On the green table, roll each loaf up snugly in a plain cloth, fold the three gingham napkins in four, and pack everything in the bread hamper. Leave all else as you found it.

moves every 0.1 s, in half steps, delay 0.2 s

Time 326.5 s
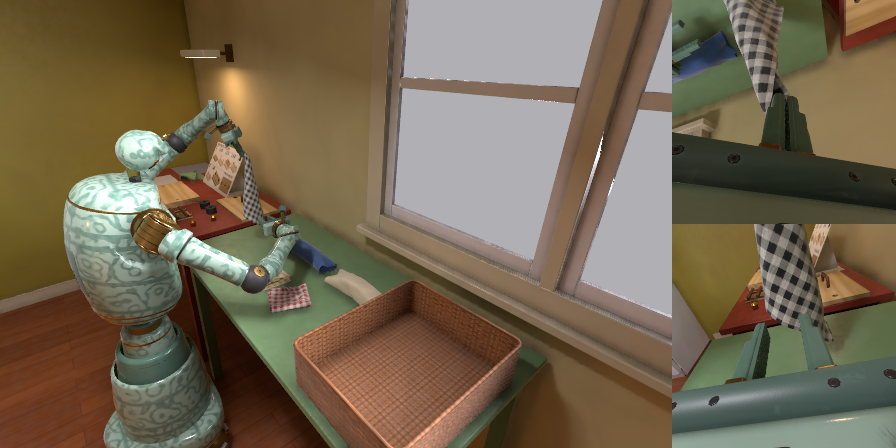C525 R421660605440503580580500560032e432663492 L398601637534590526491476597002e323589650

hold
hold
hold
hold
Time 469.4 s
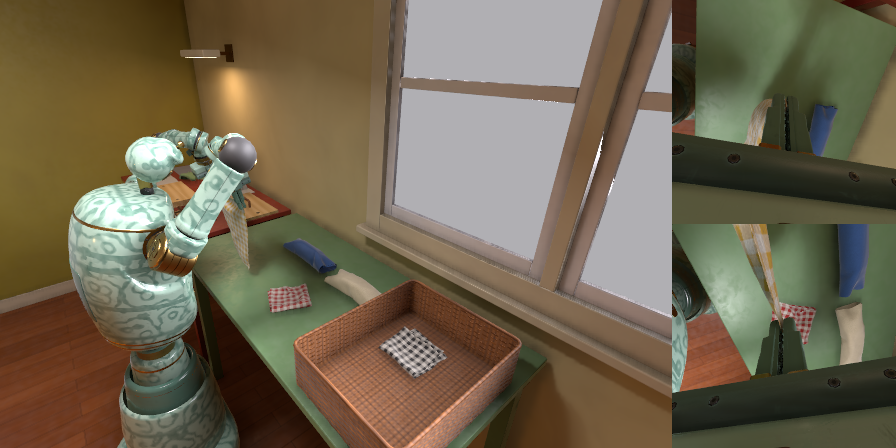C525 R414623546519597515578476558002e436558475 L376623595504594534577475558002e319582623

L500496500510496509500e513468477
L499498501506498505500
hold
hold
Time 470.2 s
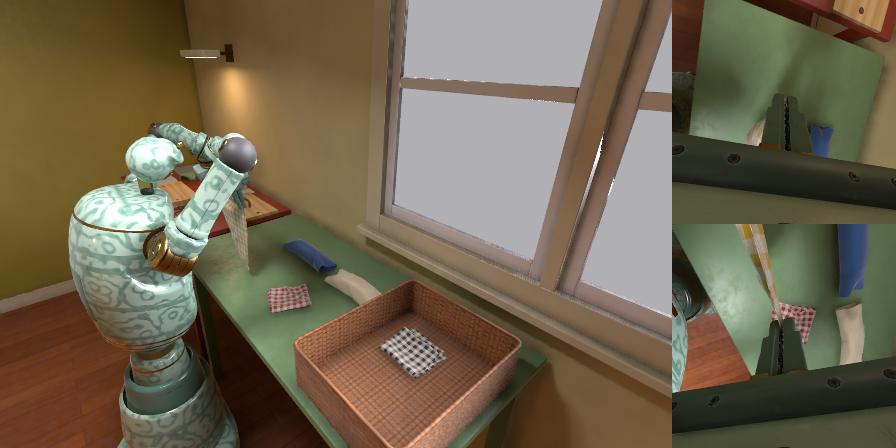C525 R414623546519597515578476558002e436558475 L376623596493589546577476558002e323572616

hold
hold
hold
hold
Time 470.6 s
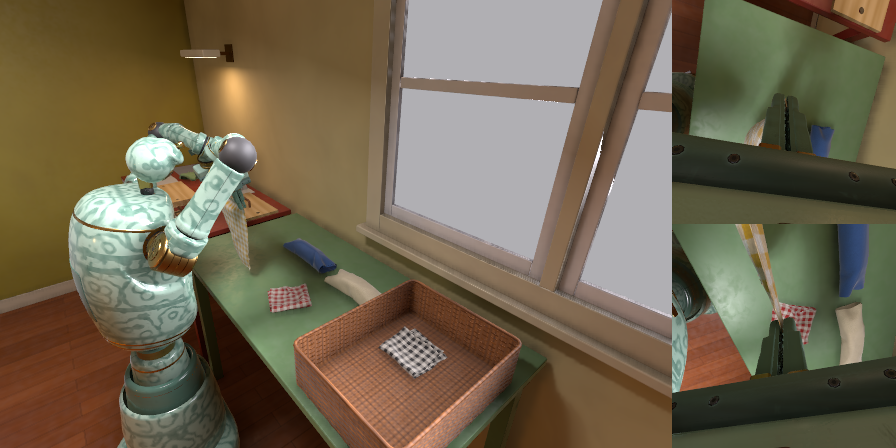C525 R414623546519597515578476558002e436558474 L376623596493589546577476558002e323572616

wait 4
R511490497494498497500 L511500494493500496500
R525478493487494496500 L523498486485500489500
R538470491484492494500 L535498483479498484500
R545466490481492491500 L542498478474498481500
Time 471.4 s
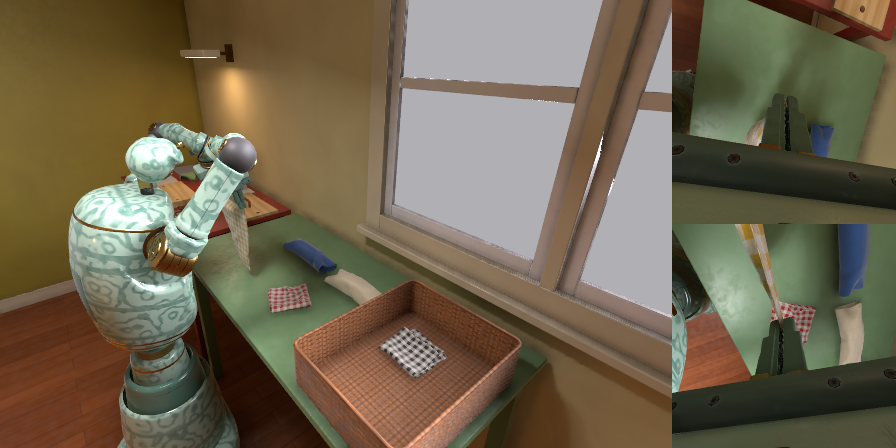C525 R415623546520597513577476559002e435558475 L377623595494590544577476559002e324573616

R546464491478492491500 L544498475471498479500
R546464491478490491500e485492511 L543498477471498479500
R543466491478490491500e491498513 L541498476472498480500
R543468491478490491500e486496515 L543498474472498480500
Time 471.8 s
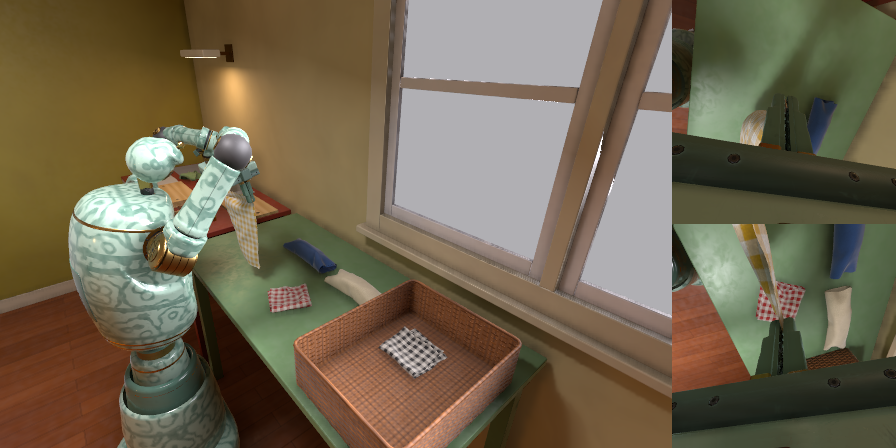C525 R424616544524597501573481566002e432556475 L386623591506596527573478564002e325578620

R543470491478490491500e485496516 L543498474472498477500
R539472493480490490500e487498518 L543498474472496477500
R538474494480492490500e482498519 L541500476471496479500
R538476494478492491500e483498522 L540500474472498480500
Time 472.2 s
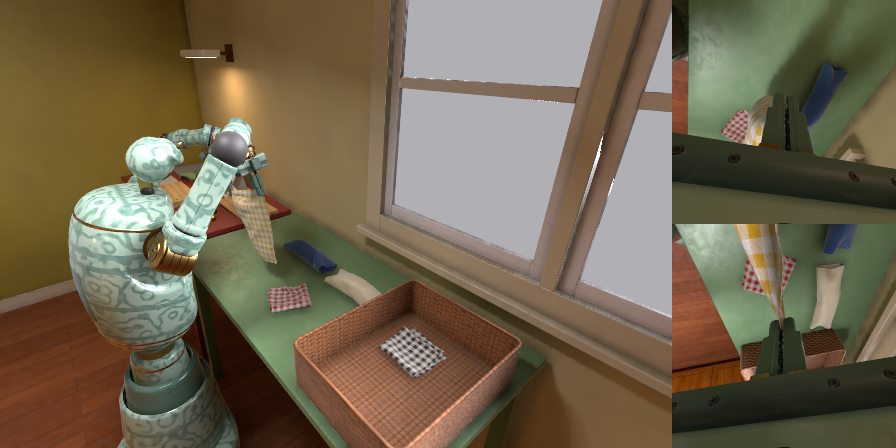C525 R434609542530595488566488574002e430555478 L395622585520598506569481570002e327586624

R538478494478490491500e485500522 L540500474472498480500
R538480494478490491500e484500521 L540500471471498479500
R537484496483490489500e487500518 L540502471473496476500
R532486497487490485500e492500512 L538502473478494474500
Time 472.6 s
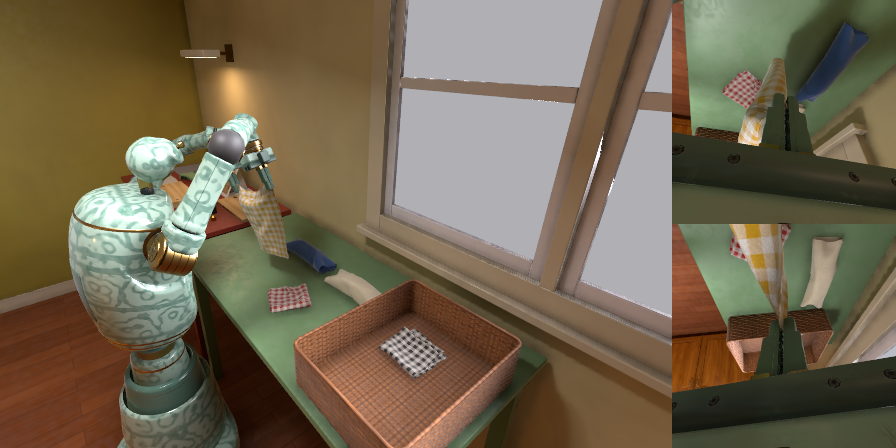C525 R442604541537590476561496579002e426555482 L404622580535593487565486575002e328593627

R532486497488490484500e492500509 L538506470478494474500
R532486497489492482500 L538512470479492473500
R532488497491492481500 L538516473479492473500
R530488497491490481500e496500504 L538520473479492473500
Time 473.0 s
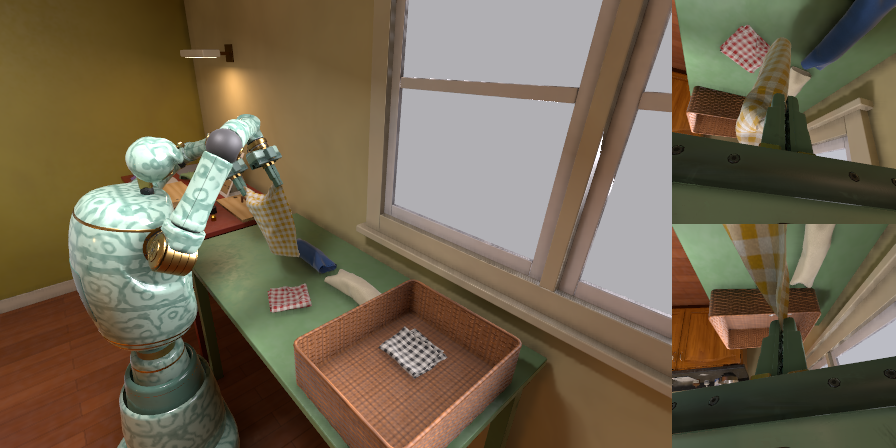C525 R450601541548582469555500584002e424555486 L413623574551581472560489579002e329602629

R530488497489490482500e504504504 L537524472479492473500
R531490499489490482500e502502504 L538528470480492471500
R530490500489490482500e499500504 L537530472480492471500
R527490500491490481500e502502504 L536534470479492473500
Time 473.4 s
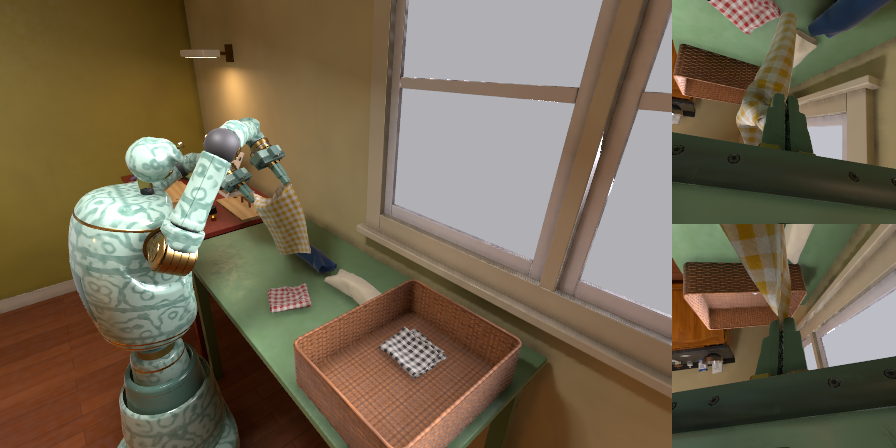C525 R457598540560572467549499587002e423555487 L422627568568564464553491584002e329612631

R527492500491490481500e507506501 L534536469479492473500
R527494500491492481500e506504503 L535540467479492473500
R526494502489492482500 L535542467479492473500
R523494502491490483500 L531540469480492474500
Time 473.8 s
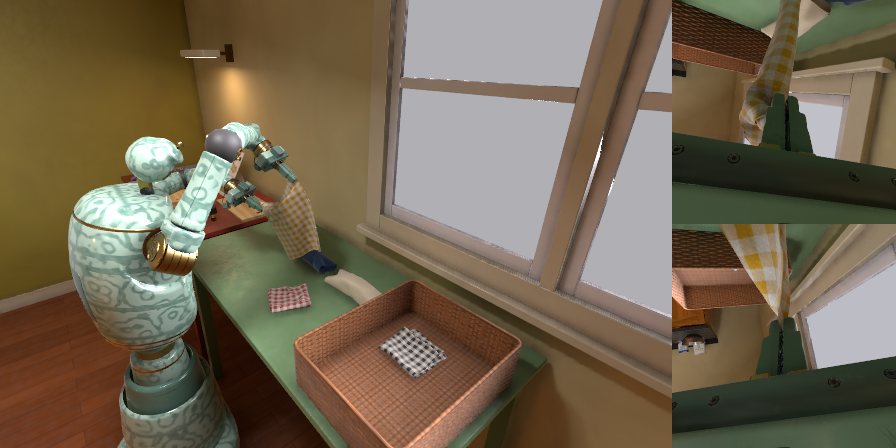C525 R464597541572561467543499590002e424556487 L430634562581543461546494589002e332626630

R516498501494492486500 L524532476485492478500
R511498500495496490500 L518522481489494485500
R506498500497498494500
L503502497
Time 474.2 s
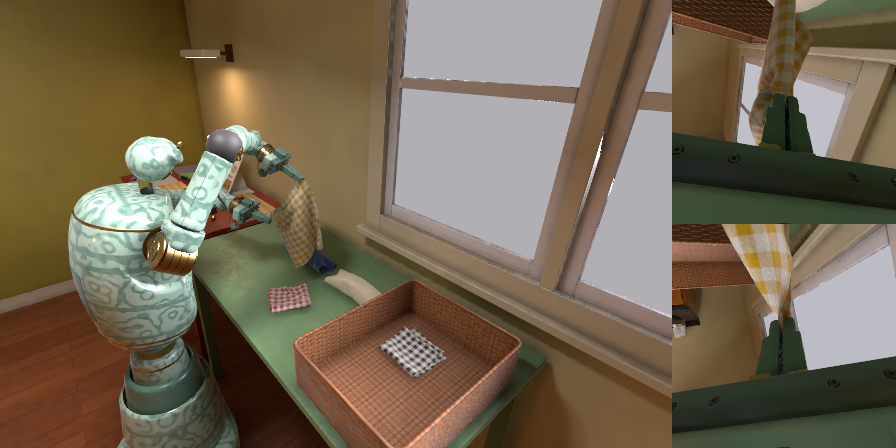C525 R469596541581549468537500593002e424556488 L437642556589521461541499591002e335647624

L500500500499500499500
R499500499
hold
L499500499
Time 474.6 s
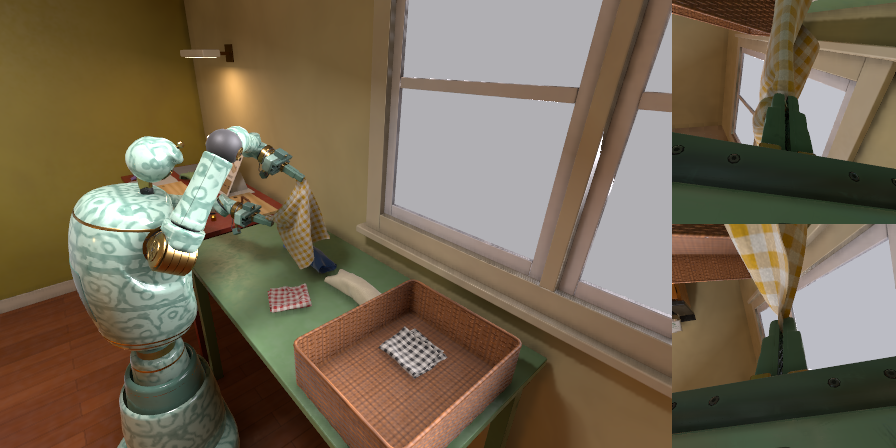C525 R470596541582547468537500593002e424556488 L438643555590517461540500592002e335652622

hold
hold
hold
hold
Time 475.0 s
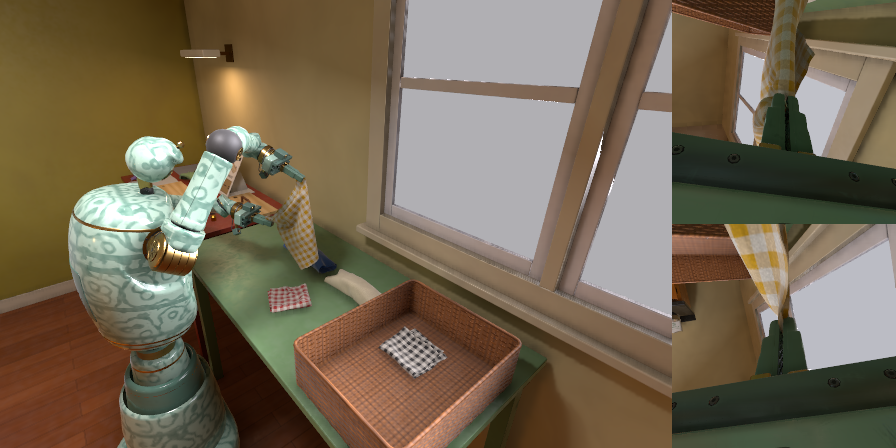C525 R470596541582547468537500593002e424556488 L438644555590517461540500592002e335652622

hold
hold
hold
hold
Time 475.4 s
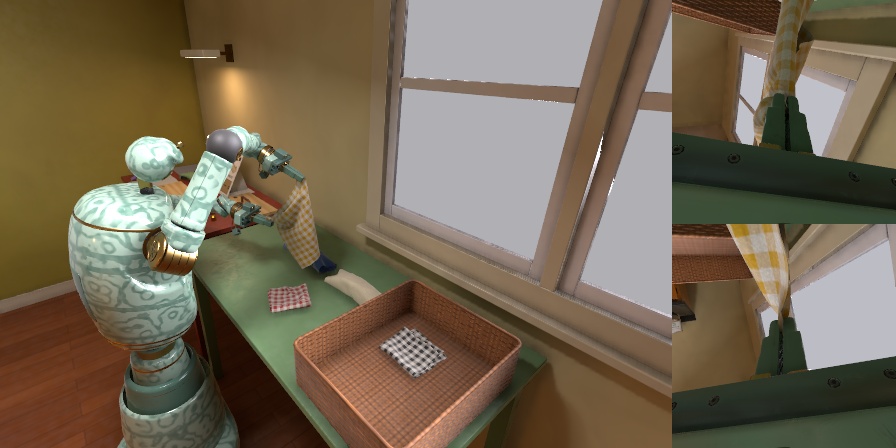C525 R470596541582547468537500593002e424556488 L438644555590517461540500592002e335652622

hold
hold
hold
hold
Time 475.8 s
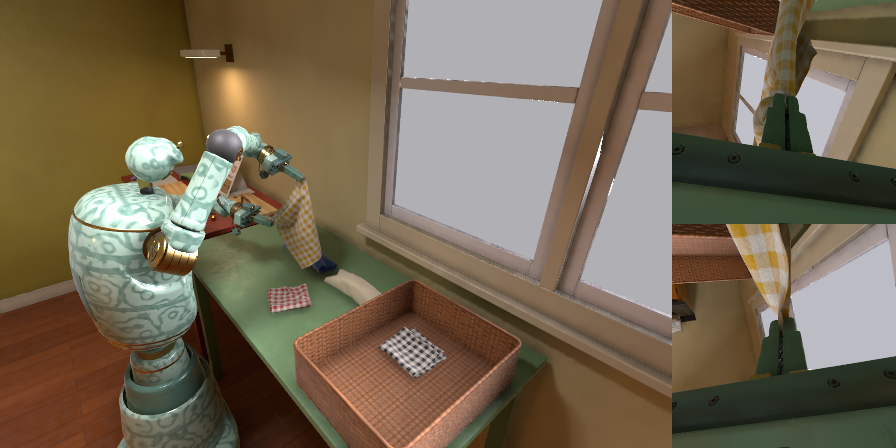C525 R470596541582547468537500593002e424556488 L438644555590517461540500592002e335652622

hold
hold
hold
hold
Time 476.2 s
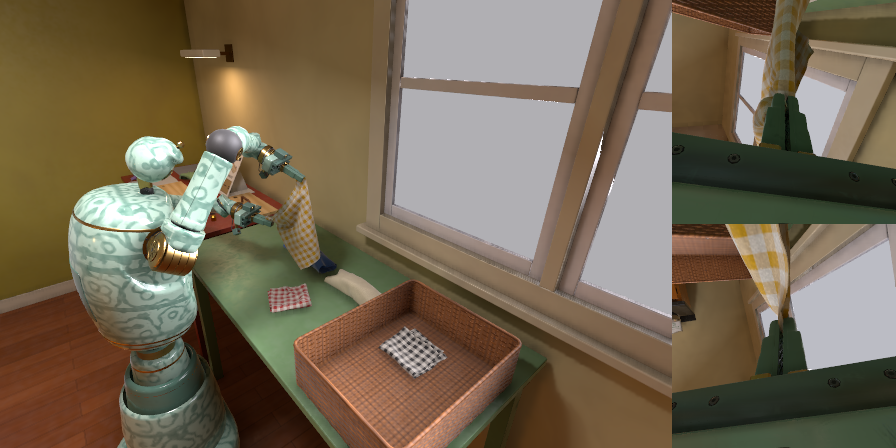C525 R470596541582547468537500593002e424556488 L438644555590517461540500592002e335652622

hold
hold
hold
hold
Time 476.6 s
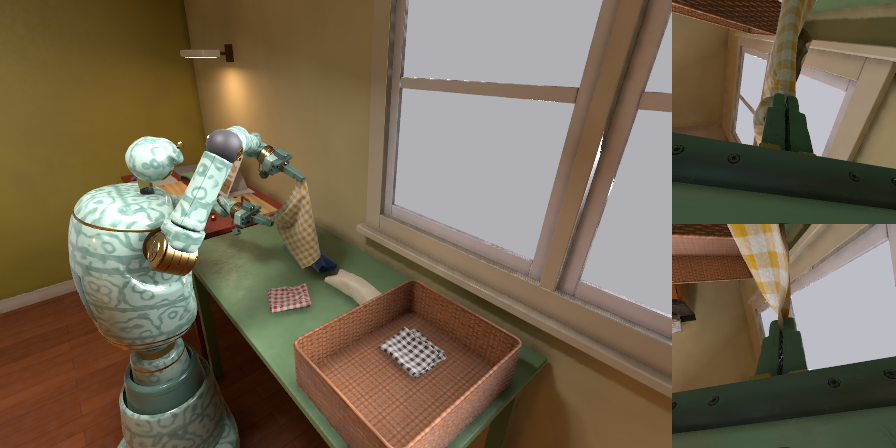C525 R470596541582547468537500593002e424556488 L438644555590517461540500592002e335652622

hold
hold
hold
hold
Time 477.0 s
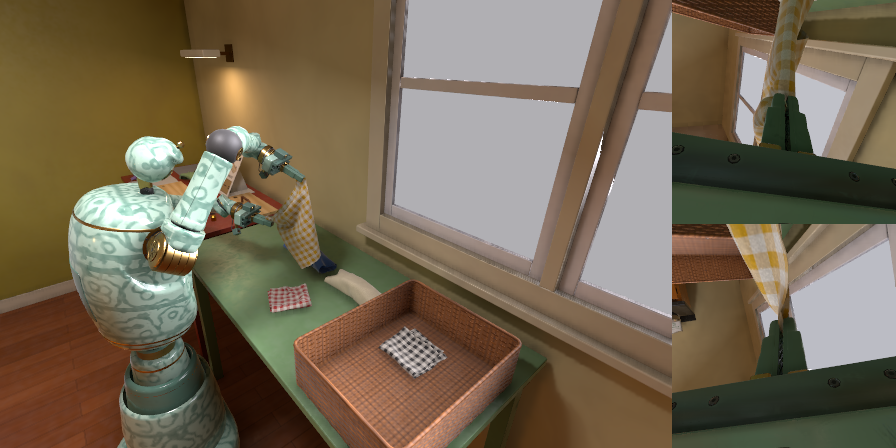C525 R470596541582547468537500593002e424556488 L438644555590517461540500592002e335652622

hold
hold
hold
hold
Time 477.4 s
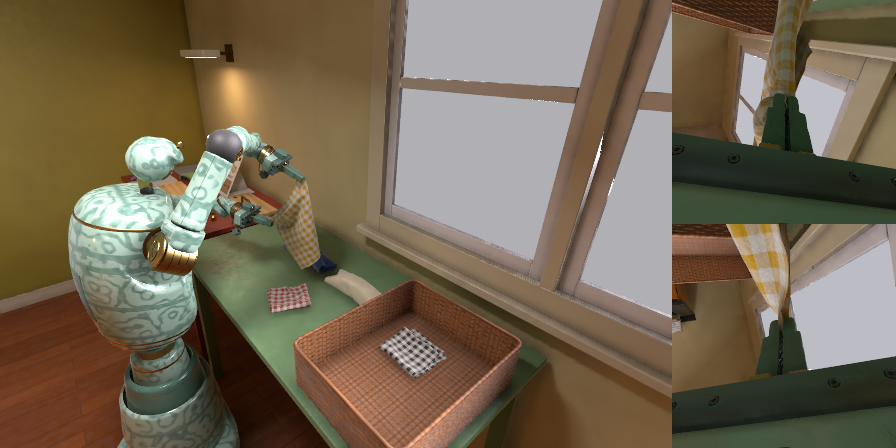C525 R470596541582547468537500593002e424556488 L438644555590517461540500592002e335652622

hold
hold
hold
hold
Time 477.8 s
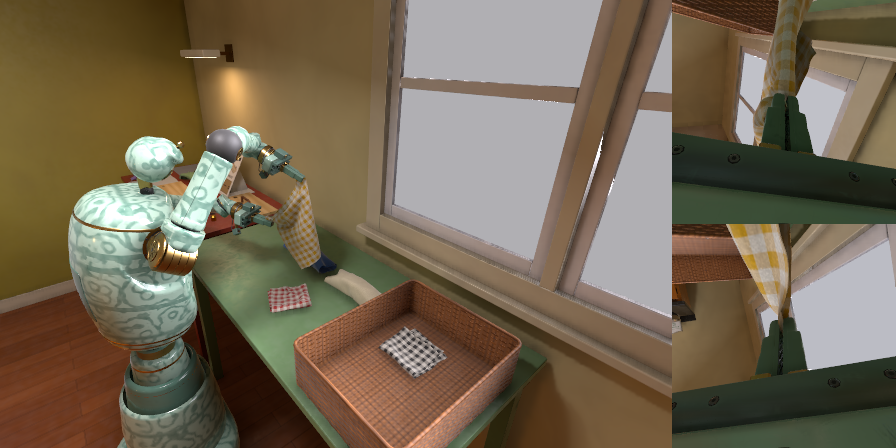C525 R470596541582547468537500593002e424556488 L438644555590517461540500592002e335652622

hold
hold
hold
hold
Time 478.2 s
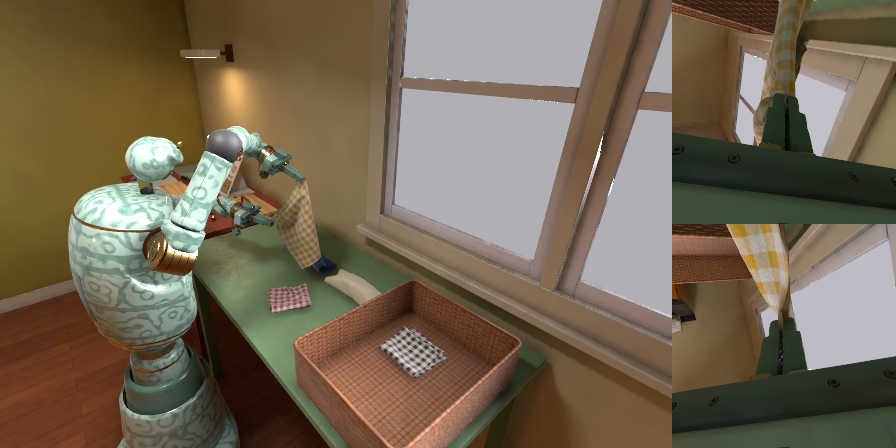C525 R470596541582547468537500593002e424556488 L438644555590517461540500592002e335652622

L500498500500500500537
hold
hold
L499500499
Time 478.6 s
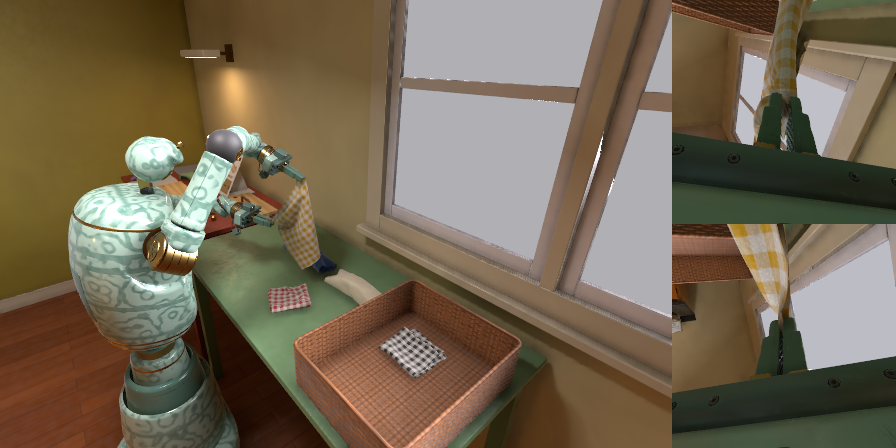C525 R470596541582547468537500593002e424556488 L438643555590517461540500592023e335652622

hold
hold
hold
hold
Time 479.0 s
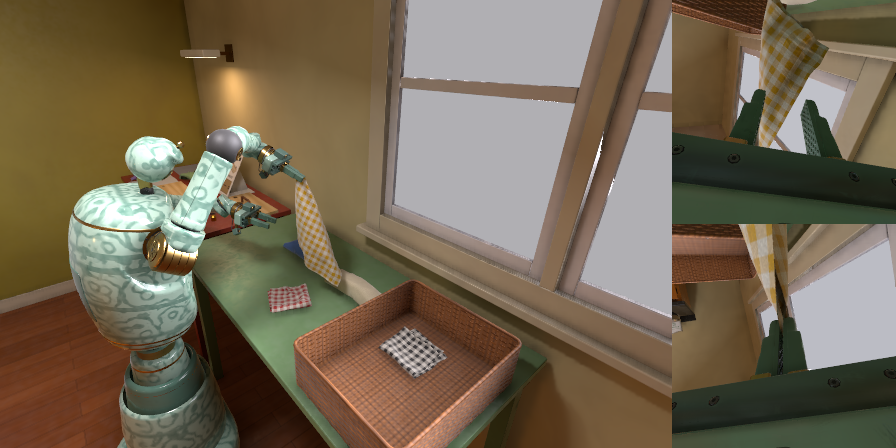C525 R470596541582547468537500593002e424556488 L438644555590517461540500592039e335652622

hold
hold
hold
hold
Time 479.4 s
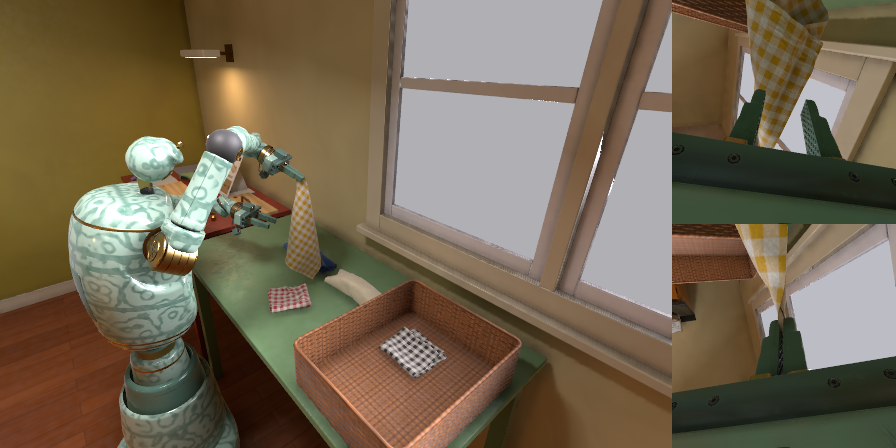C525 R470596541582547468537500593002e424556488 L438644555590517461540500592039e335652622

L492500503
L480502506500500497500
L471504511498500496500
L469508513498500493500
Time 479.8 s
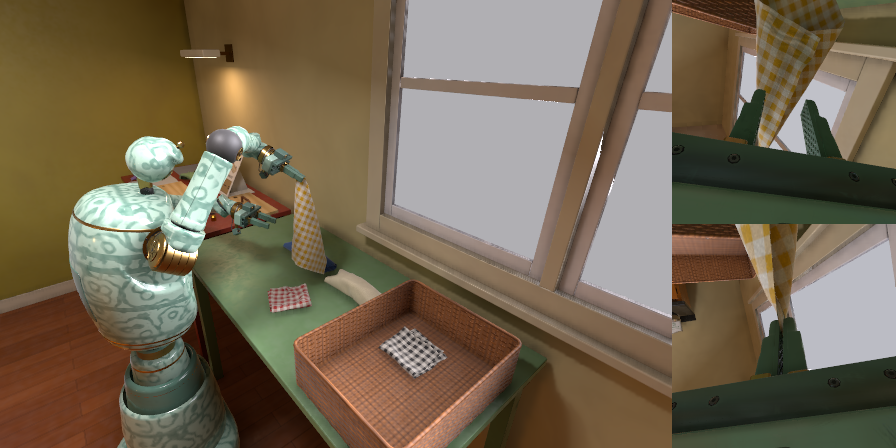C525 R470596541582547468537500593002e424556488 L438644555590517461540500592039e334652622

L479518511498500490500
L492526503495500487500
L504532498494500489500
L514532497495500490500
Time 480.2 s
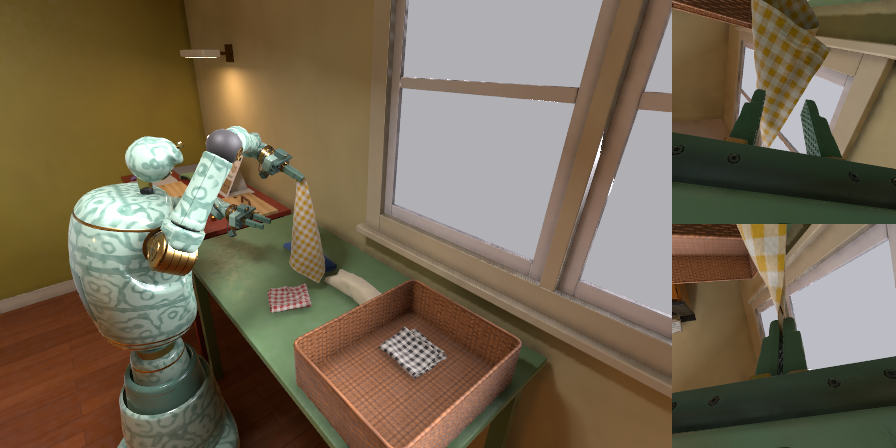C525 R469596541582547468537500593002e424556488 L432646558591512461540499592039e326655622

L520530496495500490500
L521526495497500492500
L518520495
L514512494500500497500
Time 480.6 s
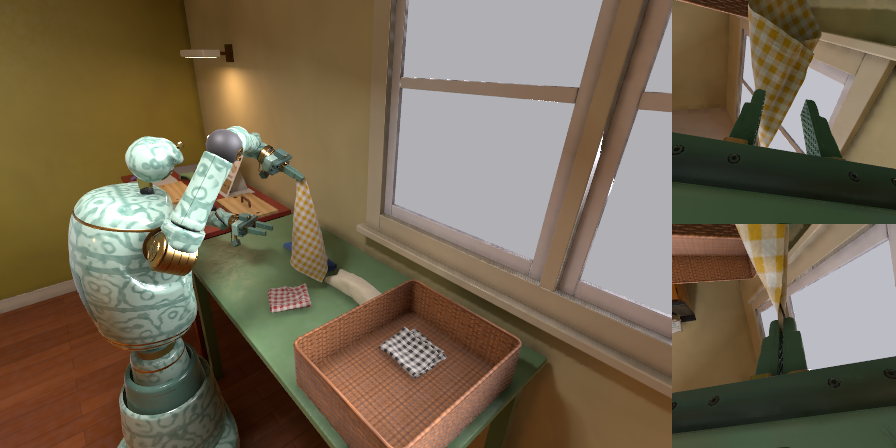C525 R470596541582547468537500593002e424556488 L435653557592503460540500592039e324664617

hold
L501502499
hold
hold
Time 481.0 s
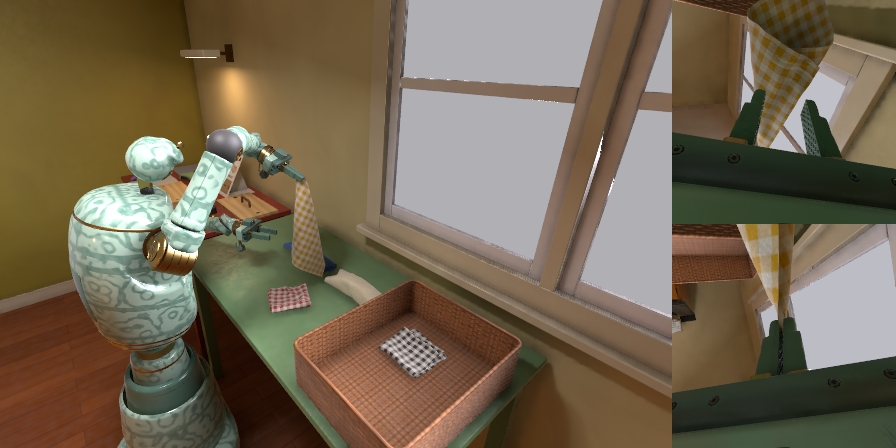C525 R470596541582547468537500593002e424556488 L438656556592500460540500592039e325668614

hold
hold
hold
hold
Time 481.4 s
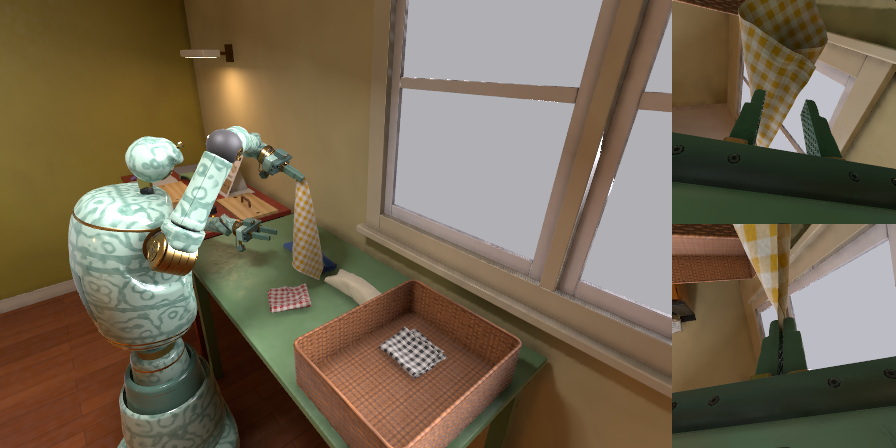C525 R470596541582547468537500593002e424556488 L438656557592500461539499592039e325668614

hold
hold
hold
hold
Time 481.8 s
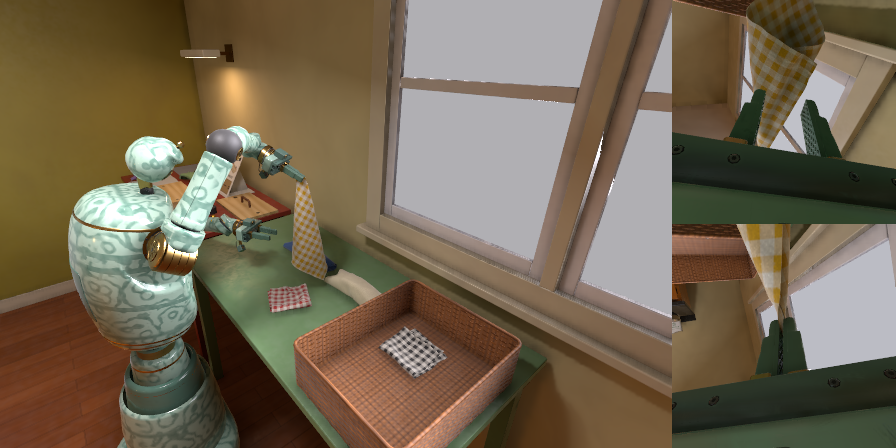C525 R470596541582547468537500593002e424556488 L438656557592500461540499592039e325668614

hold
hold
hold
hold
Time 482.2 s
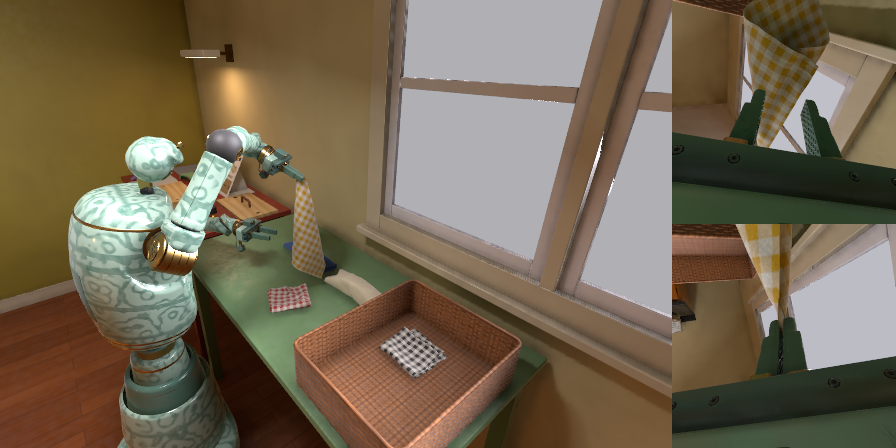C525 R470596541582547468537500593002e424556488 L438656557592500461539499592039e325668614

hold
hold
hold
hold
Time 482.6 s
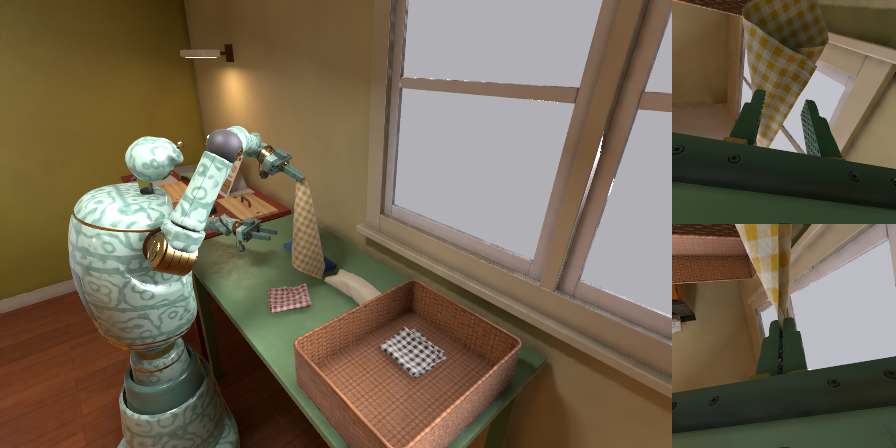C525 R470596541582547468537500593002e424556488 L438656557592501461539499592039e325668614

hold
hold
hold
hold
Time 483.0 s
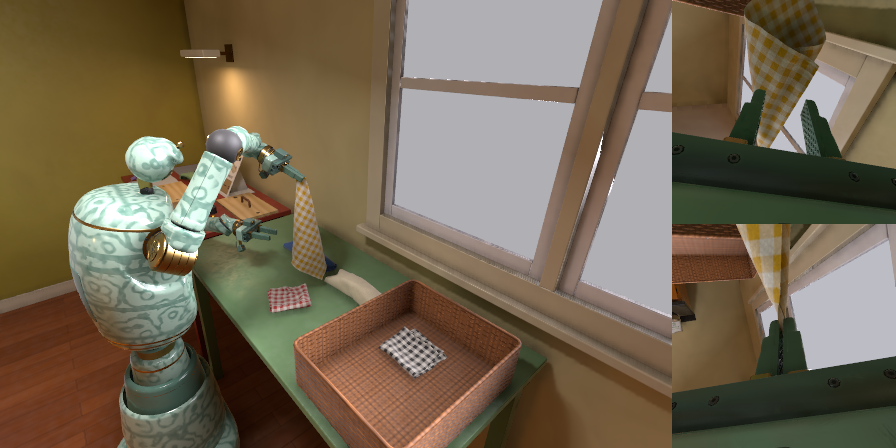C525 R470596541582547468537500593002e424556488 L438656557592501461539499592039e325668614

hold
hold
hold
hold
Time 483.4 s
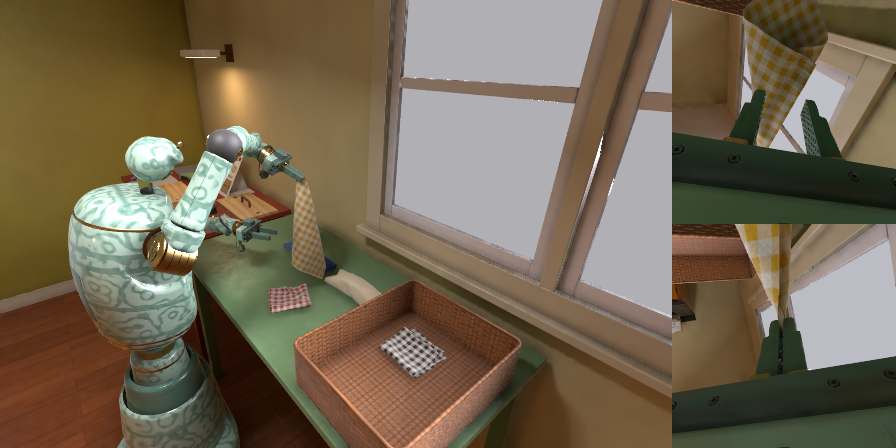C525 R470596541582547468537500593002e424556488 L438656557592500461539499592039e325668614

hold
hold
hold
hold
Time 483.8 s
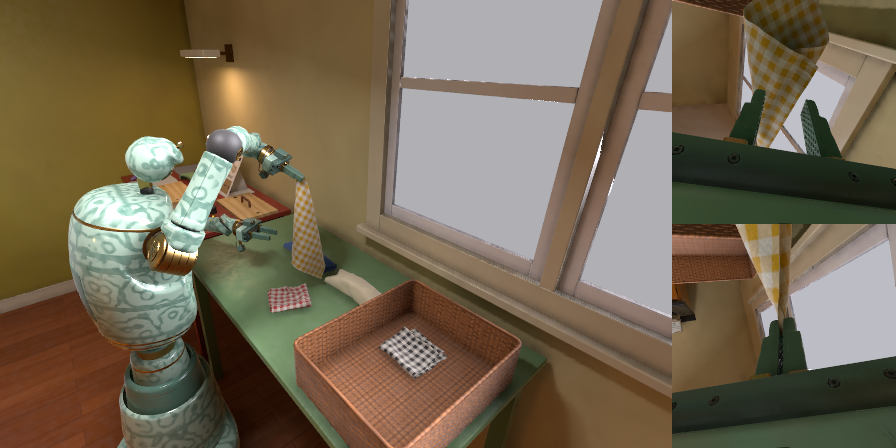C525 R470596541582547468537500593002e424556488 L438656557592500461539499592039e325668614

hold
hold
hold
hold
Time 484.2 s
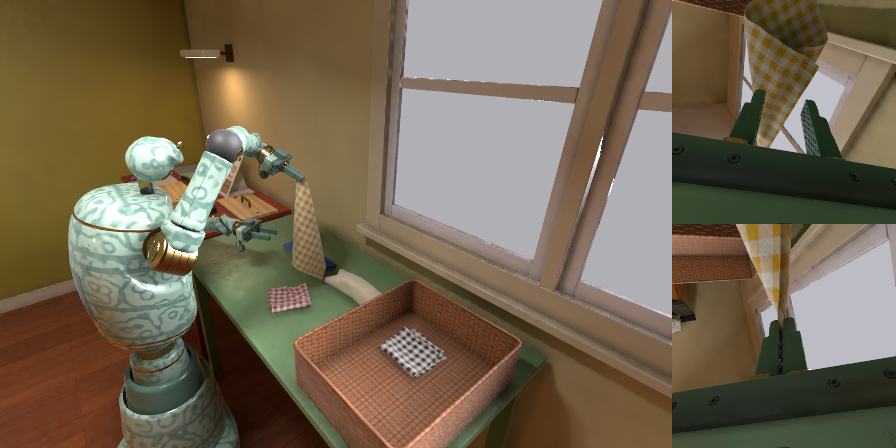C525 R470596541582547468537500593002e424556488 L438656557592500461539499592039e325668614

hold
hold
R499500501500492500500 L493498505
R499500501500486500500 L488496510500502503500
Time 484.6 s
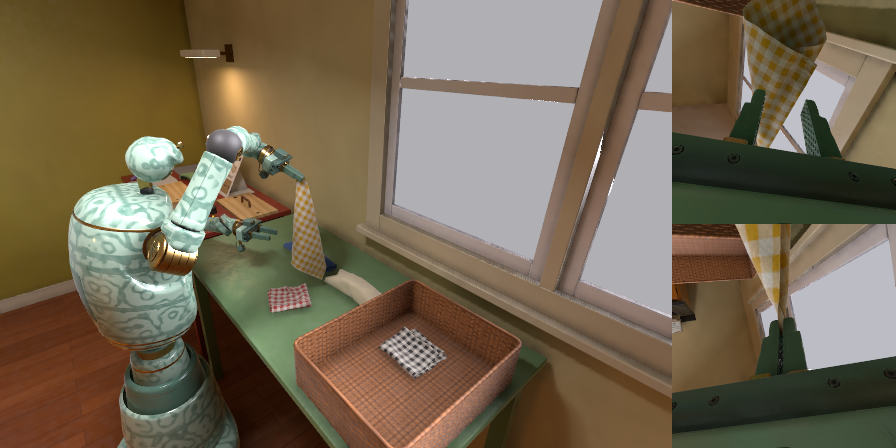C525 R470596541582547468537500593002e424556488 L438656557592500461539499592039e325668614

R496498502500480500500 L484494515502502504500
R494498503500476500500 L481494518503502506500
R496498502500474500500 L479494516503504506500
R497500503500474500500 L479496516500504506500
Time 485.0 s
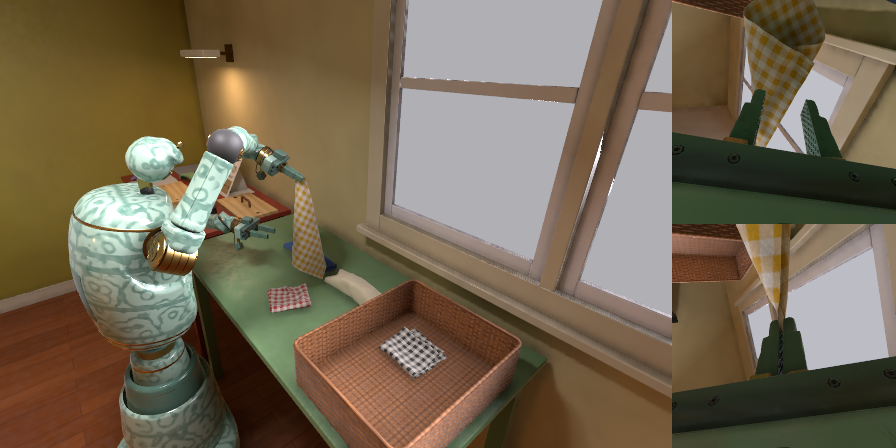C525 R469596542586547477526500597002e425555485 L435655559591503460540500591039e323665617

R496500504499474501500 L482496516500504506500
R496500504499474501500 L482496514503504506500
R496500504501474501500 L484496512503504506500
R496500504501474501500 L488498510503502506497
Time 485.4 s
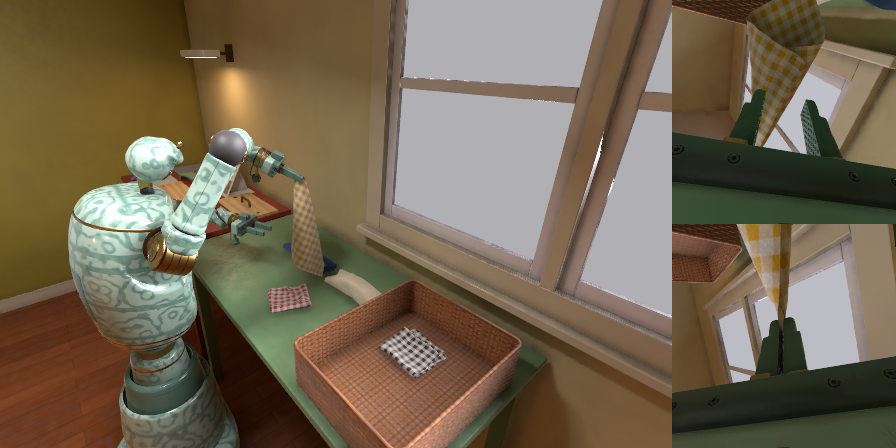C525 R468596543588547494506501600002e429554477 L431655563590507457543500590039e319657622

R496500504500474500500e528512463 L489496509503502506500
R495500506500474500500 L490496507503504506500
R495500506500474500500 L493500505
R495498506500474500500 L496500502500502503500
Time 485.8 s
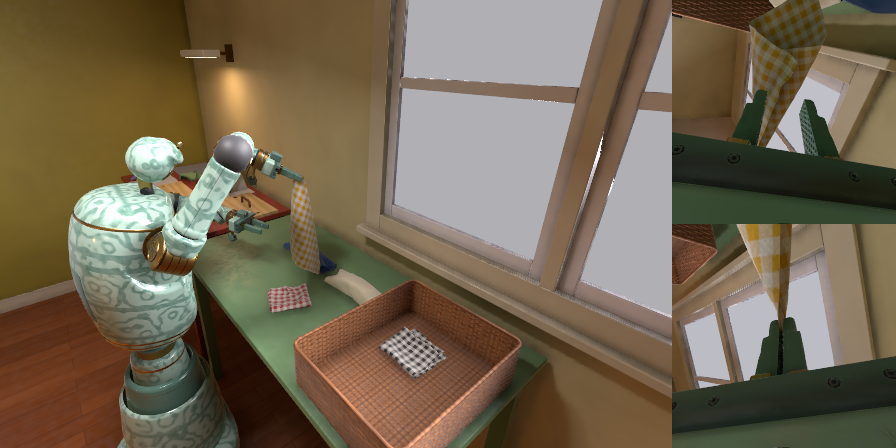C525 R468596544588547512487500599002e434556469 L428654565589512455545500589036e317650625

R493498505500474500500 L496500502
R496500504500474500500 L497498503501502501500
R495500506500472500500 L496498502
R495500506499472501500 L496498502501500501500
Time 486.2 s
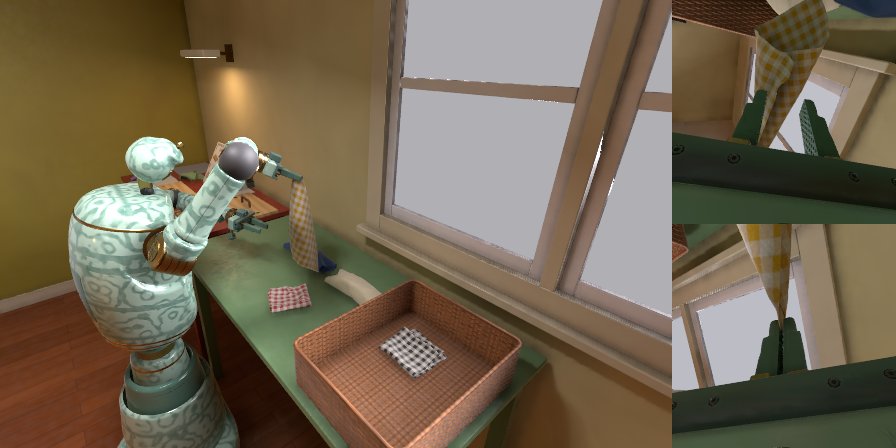C525 R466596545584547529468500595002e439558462 L427654566588514454546501589036e316646627

R495500506501474501500
R493500507501474501500 L499500501501500501500
R493500507500474500500 L499500501500502503500
R493498507500474500500 L496498502
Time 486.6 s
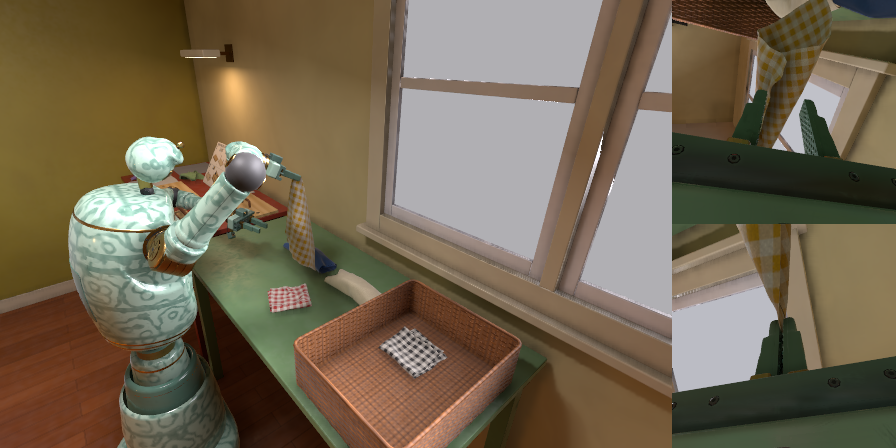C525 R465596547576547545449500586002e444563454 L427654566588515454547500589036e316644628

R493500507500474500500 L496498502501500501500
R493500507500474500500 L497500500501500501500
R493498507500474500500 L497500500501502501500
R493500507500474500500
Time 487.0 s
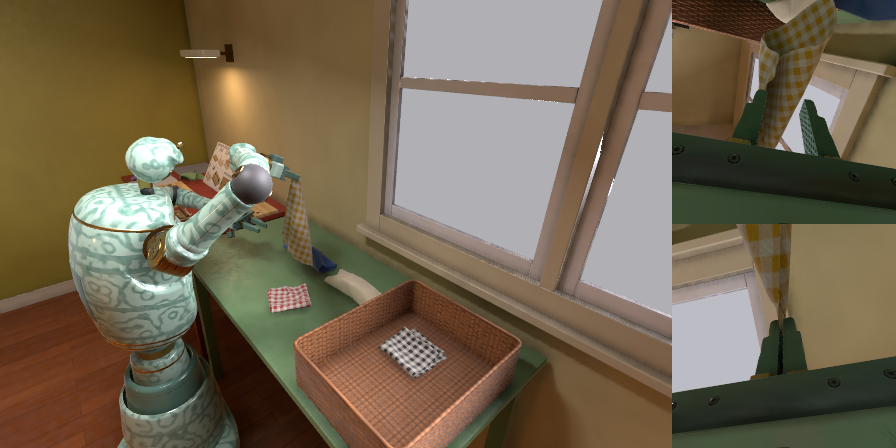C525 R464596548566547559434500575002e449568448 L426654567587517454547500588036e315642628

R493500507500474500500
R492500509500474500500 L500498500501500501500
R492498509501474501500 L499498501
R492500509501474501500 L497498500500502503500
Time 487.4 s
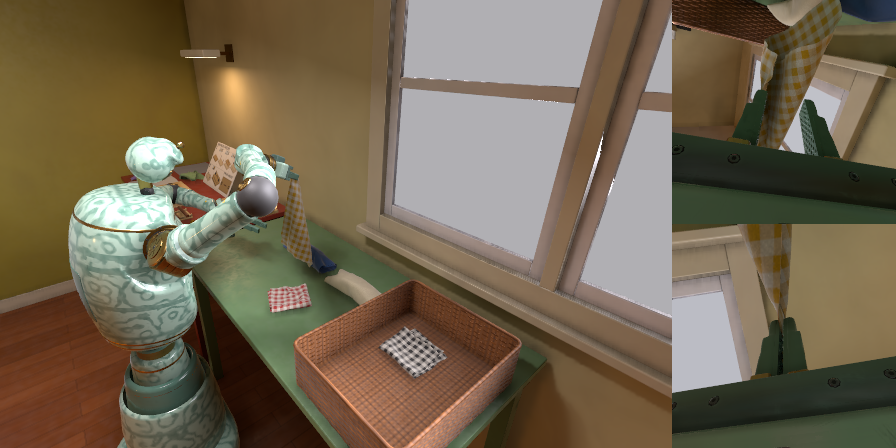C525 R463596550554547570420501561002e453574443 L426654567586518453548500588036e315641629

R492500509500472500500
R492500509500472500500
R492498509500474500500 L500500500501500501500
R492498509500476500500
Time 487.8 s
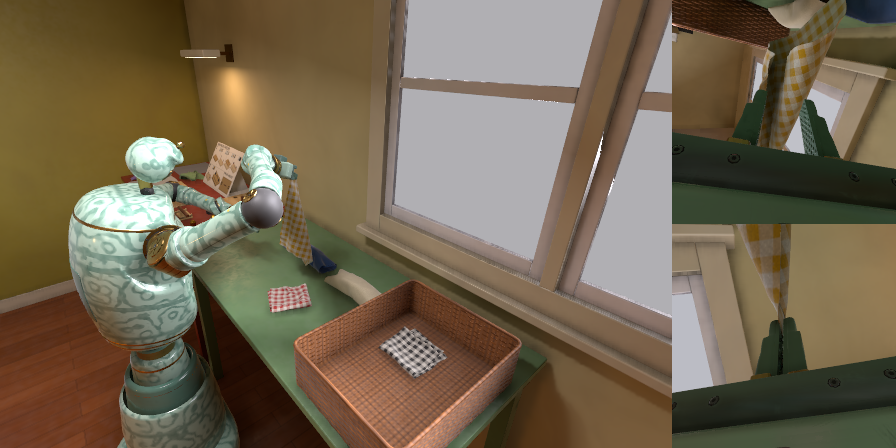C525 R461596552539547579410500543002e456580439 L426654567586519452549501587036e316638629

R493500507500480500500
R496500504501486501500
R497498503501492501500
hold
